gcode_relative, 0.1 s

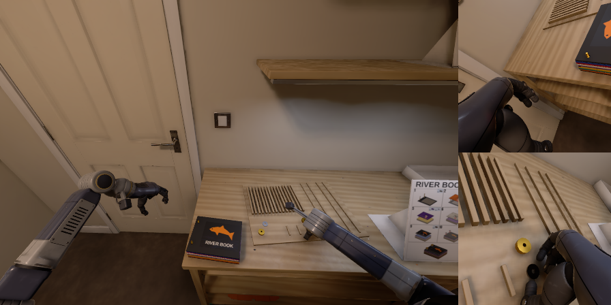R 449 -388 3, 0 0 -100, 61 -79 0, 20, tips 16 22 106, 17 71 107, 6 43 74, -10 41 66, -22 39 59. L 561 239 117, 0 0 -100, -66 75 0, 63, tips 15 -8 124, 23 -86 125, 6 -86 125, -10 -40 66, -21 -39 59. Base. Camera 121 -10 665, 82 -9 -57, -11 -99 0

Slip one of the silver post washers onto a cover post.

T1 G91 G1 X0.0 Y0.0 Z0.0 A0.0 B0.0 C0.0 S17.1
T1 M100 (thumb) 0.0 4.7 0.1
T1 M100 (index) 0.1 -2.8 0.8
T2 G91 G1 X0.0 Y0.0 Z0.0 A0.0 B0.0 C0.0 S63.4
